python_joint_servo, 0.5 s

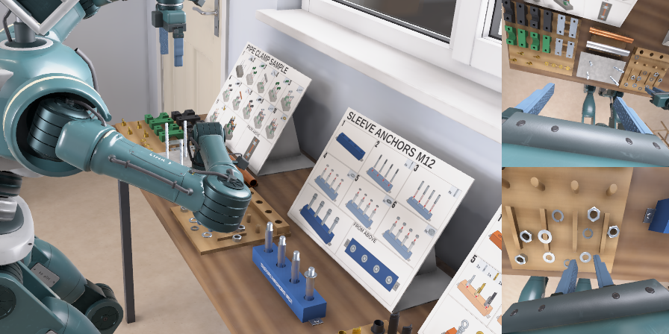R joints 67 38 -84 117 -110 92 -120, 366 -118 804, -1 -1 -100, 30 -95 1, 30. L joints 115 55 -87 106 -69 108 -125, 402 253 1089, 0 0 -100, 0 -100 0, 110. Torso joints 336. Base. Camera -84 -1330 1547, 38 82 -42, 92 -40 4
right.servo_j([1.166, 0.667, -1.458, 2.048, -1.912, 1.604, -2.089])
right.gripper.move(0.030)
left.servo_j([2.016, 0.967, -1.519, 1.855, -1.197, 1.891, -2.185])
left.gripper.move(0.110)
torso.move(0.336)
base.move(0.000, 0.000, 0.000)

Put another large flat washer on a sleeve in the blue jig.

right.servo_j([1.132, 0.663, -1.487, 2.023, -1.959, 1.565, -2.108])
